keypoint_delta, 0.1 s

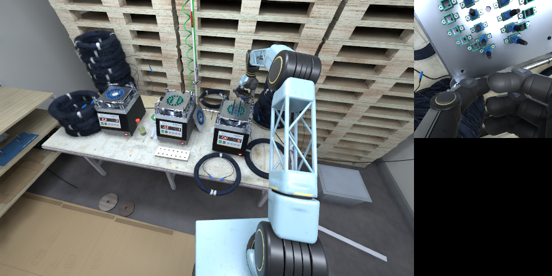R 258 684 929, 0 100 3, -77 -2 63, 0, tips 0 0 175, 30 14 132, 0 14 132, -30 14 132. Base. Head -2 50. Camera 989, 0 76 65, 100 0 0

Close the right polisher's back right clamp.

R511504519505499508505499508t500500500i500500500m500500500r500500500 B500500500
